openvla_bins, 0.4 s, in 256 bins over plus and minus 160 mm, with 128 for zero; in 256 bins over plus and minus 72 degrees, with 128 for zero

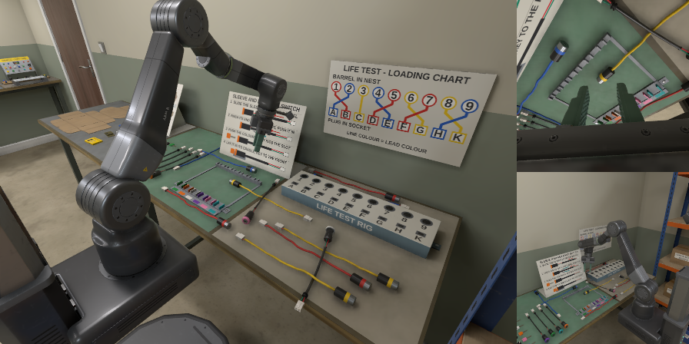R -7 -99 1025, -26 84 49, 12 53 -84, 35. Base. Camera 605, -2 -86 -51

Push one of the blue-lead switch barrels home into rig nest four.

128 128 128 128 128 128 81 152 72 130
